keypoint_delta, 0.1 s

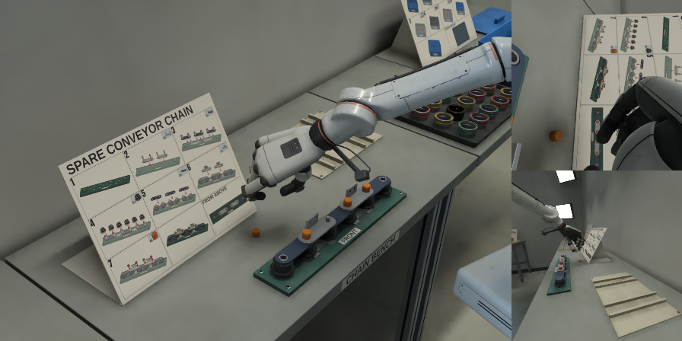R 61 871 1262, -15 88 44, -94 1 -34, 18, tips 24 39 155, 24 94 157, 9 62 105, -14 57 94, -30 56 84. Base. Camera 968, 2 54 84, 100 -3 0

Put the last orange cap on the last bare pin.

R482519498486506487497505484t500501500i500499500m500500500r500500499l500500500
